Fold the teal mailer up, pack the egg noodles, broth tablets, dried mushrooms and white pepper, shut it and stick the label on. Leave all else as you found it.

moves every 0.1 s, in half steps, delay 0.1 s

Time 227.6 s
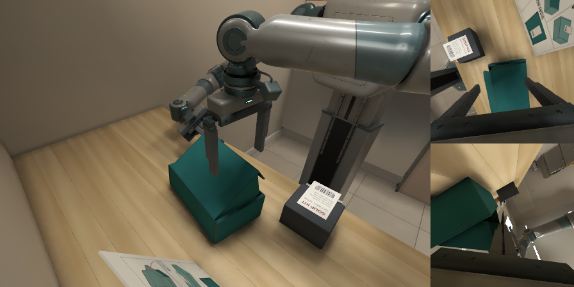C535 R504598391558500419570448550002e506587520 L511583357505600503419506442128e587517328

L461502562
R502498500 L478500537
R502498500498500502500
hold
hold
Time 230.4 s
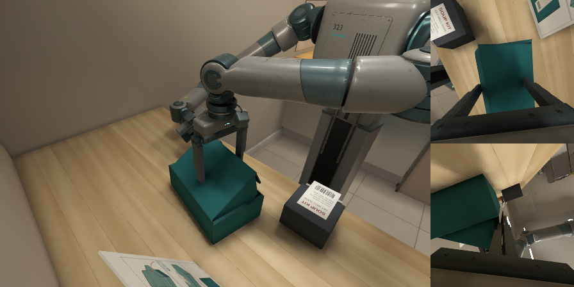C535 R504598391557500418573453551014e506588520 L504602366503600501418503443119e581527333

R482494542
R458494577500498500514
R446486610
R455478618500502498500
R492472599502508489500e512476597 L497502496498500502500
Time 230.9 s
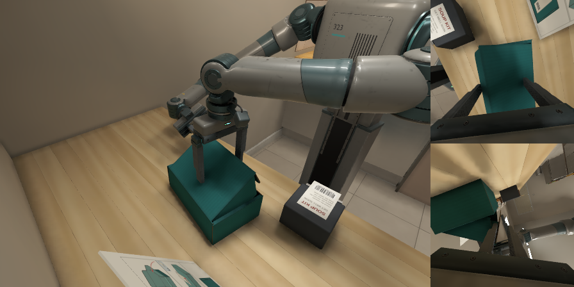C535 R498597402558500418572453551029e506585530 L504602366503600501418503443119e581527333

R533472575506518478500 L492504491499500504490
R565476551510524468500 L488506490497500507500
R580478538511528463503 L490510490495500507492
R591480528511530461500 L495514493492498512500
R595482517511530459500 L502518498488500514500
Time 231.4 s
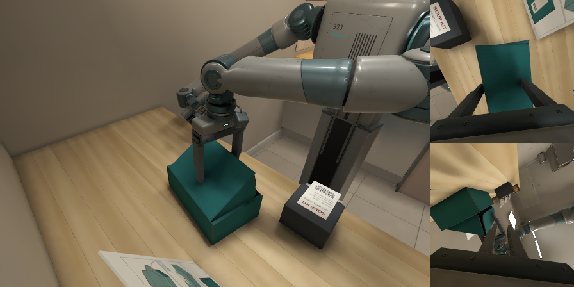C535 R505592415546496411569439539032e514582552 L502603365499600499418499443103e581527333

R600488499511530459500 L506520501489500516500
R602490481511530459500 L511520502489500516505
R606496459511530459500 L511520504496500509500
R609498441511532459500 L511516506502500500500
R612502428513532461500 L518514511506500491500
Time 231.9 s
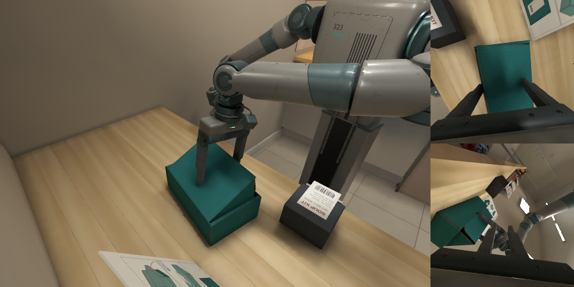C535 R524591413525493403556420520032e523586561 L502606365489599492419487443110e584528330

R615504421513532461500 L525514516510500486517
R615506417513530461500 L525518516510500486500
R615506417513530461500e545600396 L518520511510500488500
R615508417513530461500e567614381 L514526508508500488500
R616508417513530461500e595622368 L511528504508500490500
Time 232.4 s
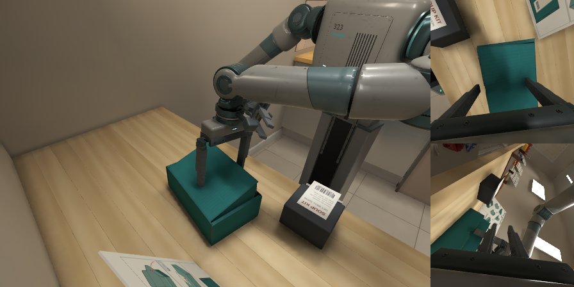C535 R546592397503497400535406503032e530603545 L505608367495600496419493442128e584530330

R618510416513530461500e621622355 L509522504
R616508417513532461500 L507508503
R617510419513532459500 L505474503501504496500
R617510419513532459500 L502444502501510496497
R617510419513532459500 L494436499501522496500
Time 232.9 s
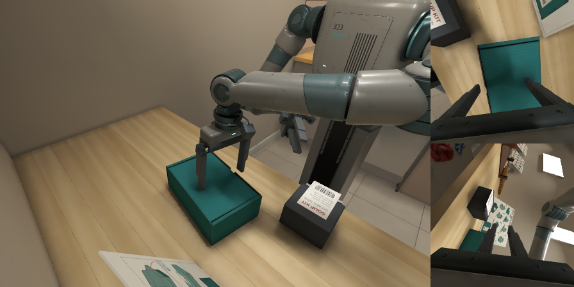C535 R568594381483507402508401491032e559626517 L506610367498600498418497443127e583529331

R612508424513530463500 L487448496502536498491
R583504445511522471500 L483468495500544498500
L479480496500550500491
L477482496500550500500
L475484497500552500490
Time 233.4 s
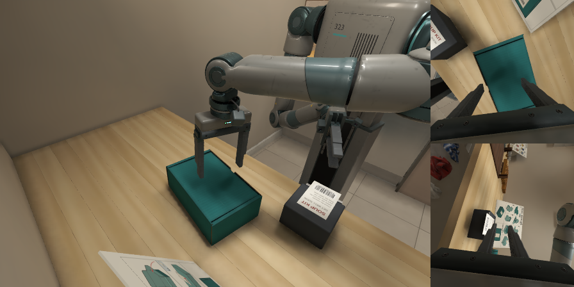C535 R585595369470519407486402485032e588631499 L503601366499600499406499465107e581526333

L475484497500552500500
L477484496498552500491
L479482496498550500500
L479482496498550500491
L479484496500550500500
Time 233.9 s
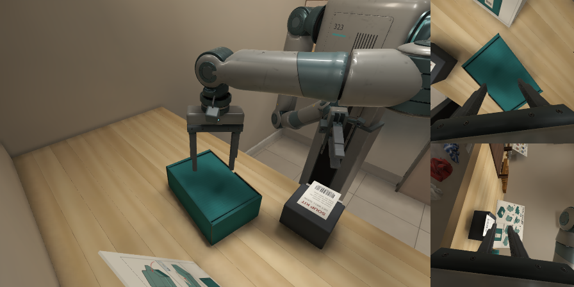C535 R585595368470519407485402484032e588631499 L498599365499600500400499500079e578525336

L479484496500552498491
L478486494500550498500
L478484494500550500491
R502498502 L479484496500550500500
L479484496500552500491
